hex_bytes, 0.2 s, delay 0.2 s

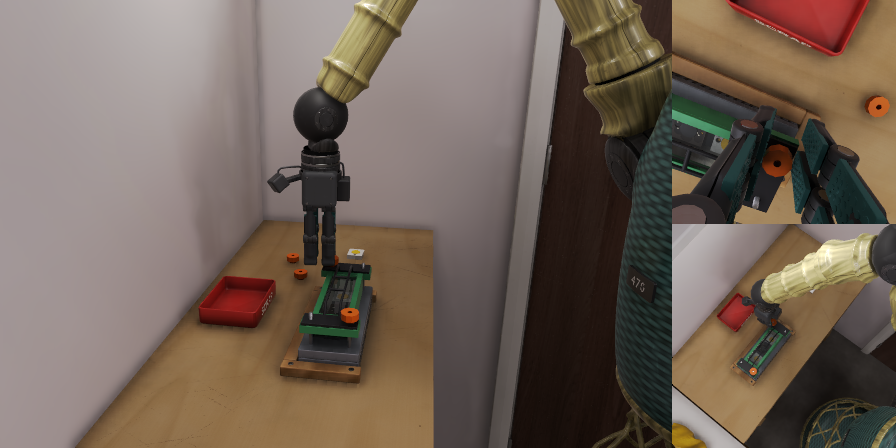R -24 381 929, -1 100 0, 3 0 100, 26. Camera 1364, 0 34 94, 100 -1 0

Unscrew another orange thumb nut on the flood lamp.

7E18728057FC804DB8A4C
